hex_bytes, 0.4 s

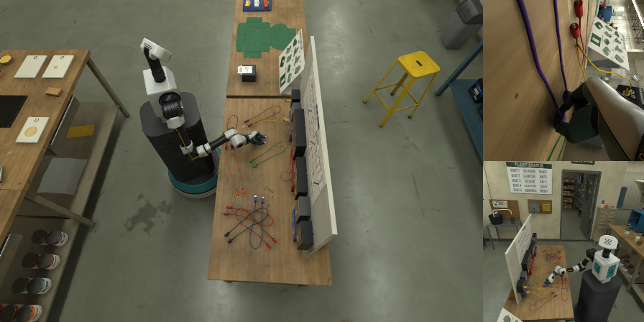R 61 1550 969, 75 65 -13, 18 0 98, 4, tips 15 32 124, 16 58 125, 6 44 66, -10 40 59, -21 40 53. Base. Camera 1562, -4 88 47, 100 5 0

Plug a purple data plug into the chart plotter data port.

6D382668F7C083979BFFF8027F480C80080D80D8018027DE80180D7EC7FE80A7E7800800800
